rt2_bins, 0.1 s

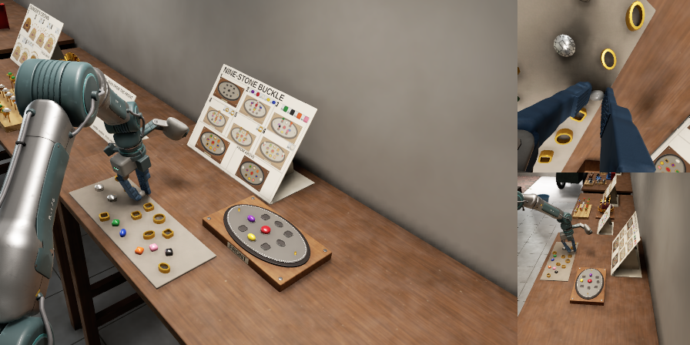R 622 383 30, 20 0 -98, 98 0 20, 21. Base. Camera -77 -452 785, 71 46 -54, 58 -81 7

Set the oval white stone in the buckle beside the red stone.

0 132 115 139 127 129 138 211 128 128 128
